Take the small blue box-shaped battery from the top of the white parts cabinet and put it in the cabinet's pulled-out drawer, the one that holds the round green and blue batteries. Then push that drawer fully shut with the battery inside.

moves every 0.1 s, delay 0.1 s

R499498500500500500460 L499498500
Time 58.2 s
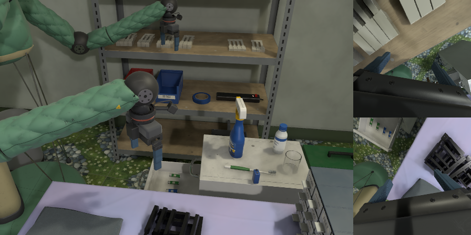C533 R476642419500600500561500420110e356608385 L490642646500600500560500420110e373631635

R504499502500501499460
R512502504501503499460
R524505508501505498460
R536507512502507497480
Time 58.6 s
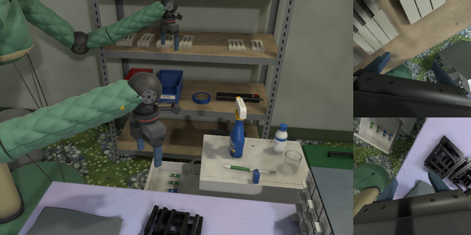C533 R482643420501600501557500418070e362610386 L490641646500600500560500420110e373630635

R543509515502509497500
R548511516502511496500
R549510516502511495500
R550510516502511495500
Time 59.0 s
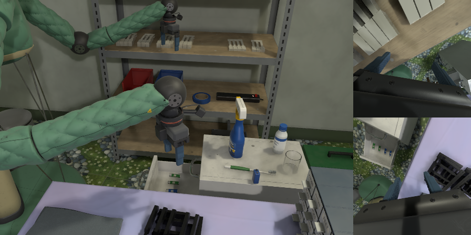C533 R502648427506600504544500410060e379615391 L491642646500600500560500420110e373630635

R549510516502510495500
R549510516502510495500
R550510516501511495500
R551511516501511495500
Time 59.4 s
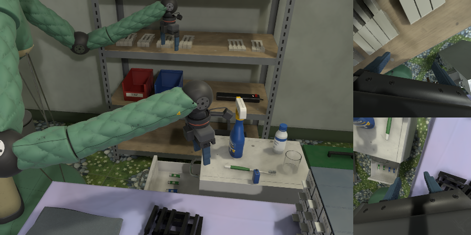C533 R523654433513599504530500405060e396619398 L490641646500600500560500420110e373631635

R550511516501511495500
R549512516501511495500
R548514515501510495500
R547517514500510495500
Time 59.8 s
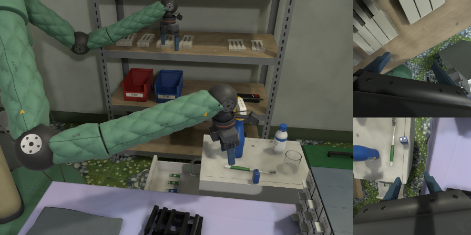C533 R543659439518598503517500401060e408621405 L490642646500600500560500420110e373631635

R542520513500509495500
R538523513500508495500
R530523510500506496500
R519518507500504497500
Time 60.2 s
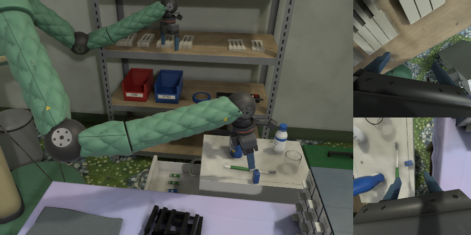C533 R562670444524597501503500400060e424624418 L491642646500600500560500420110e372631635

R509511504
R502503501500501499500
hold
hold
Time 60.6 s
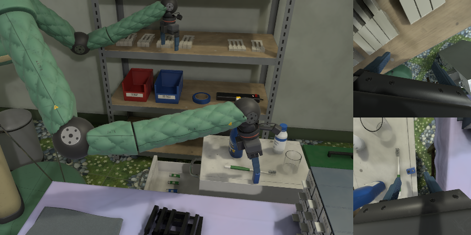C533 R565673445526597500501500400060e426624421 L490641646500600500560500420110e372631635

R499499501
hold
R498498500
R498496500
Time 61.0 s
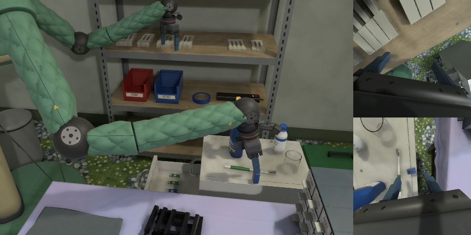C533 R565673445526597500501500400060e426625421 L490642646500600500560500420110e372631635

hold
R498497500
hold
hold
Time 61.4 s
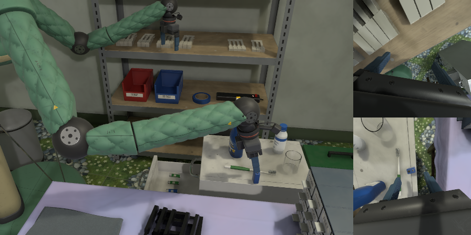C533 R564673445526597500501500400060e425625420 L490641646500600500560500420110e372631635

R501505501
R503514501
R505522502500499500500
R506525501
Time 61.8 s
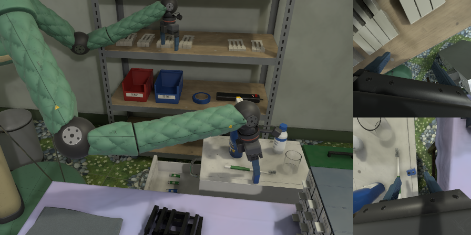C533 R566679446526597500502500400060e427626423 L490641646500600500560500420110e372631635

R506523502
R504517502
R501508501
hold
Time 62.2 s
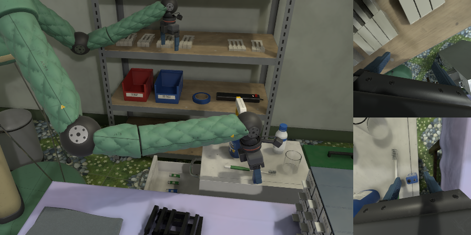C533 R568687446526597500502500400060e428627426 L491642646500600500560500420110e372631635

R499497500
R499498500500500500460
R499498500500500500460
R499497500500500500460
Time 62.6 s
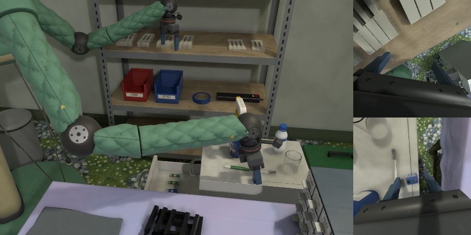C533 R568687446526597500502500400043e429627426 L490641646500600500560500420110e372631635

R499497500500500499460
R499498500500500499474
hold
R498497500
R497492500
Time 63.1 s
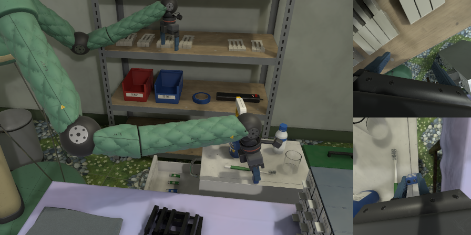C533 R568687446526596500502500400025e428627426 L490641646500600500560500420110e372631635

R496486500
R494480500
R492476500
R493478500
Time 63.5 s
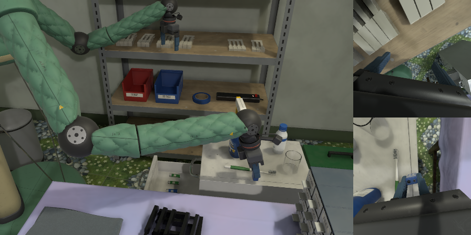C533 R567682446526596500502500400025e427626423 L490641646500600500560500420110e372631635

R495483500
R497490500
hold
R499498500
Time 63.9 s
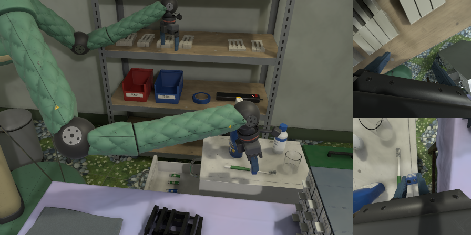C533 R565676446526596500502500400025e426625422 L490641646500600500560500420110e372631635

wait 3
R498497500
hold
R499497500
hold
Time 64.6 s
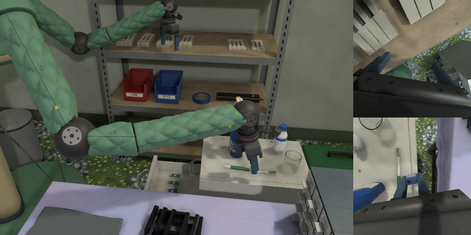C533 R565676446526596500502500400025e426625422 L490641646500600500560500420110e372631635

R499497500
hold
R494498502
R487498506
R477499512500501500500
R466500517500502500500
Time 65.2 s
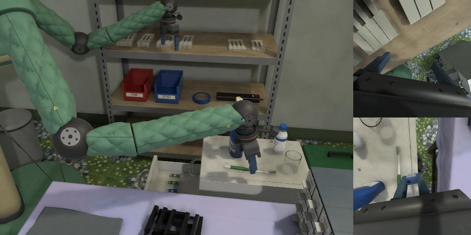C533 R562676448526596500502500400025e422627421 L490642646500600500560500420110e372631635

R457501521500502500500
R453501524500502500500
R452502525500502501500
R453502525501502501500 L499499500
